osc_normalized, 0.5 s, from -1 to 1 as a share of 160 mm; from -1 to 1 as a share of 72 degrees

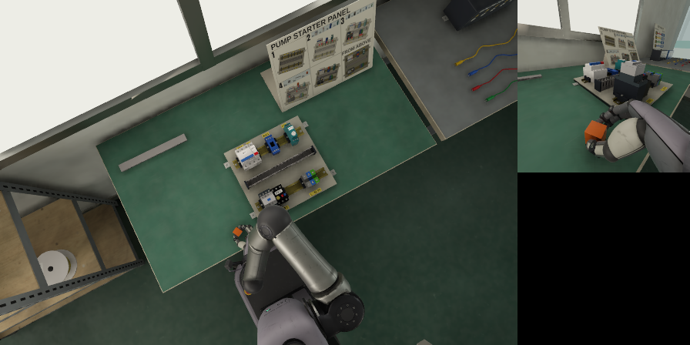R 368 10 34, 63 32 -71, 46 -89 0, 23, tips 13 21 105, 20 56 105, 5 57 105, -8 34 56. Base. Camera 358 -66 1204, 15 -8 -99, -47 -88 0

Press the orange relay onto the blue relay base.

[0.000, 0.000, 0.000, 0.000, 0.000, 0.000, 0.89, 0.006, 0.094, -0.028, -0.004, -0.039, -0.015, 0.000, -0.036, -0.015, 0.000, 0.003, -0.017, 0.000, 0.000, 0.000]
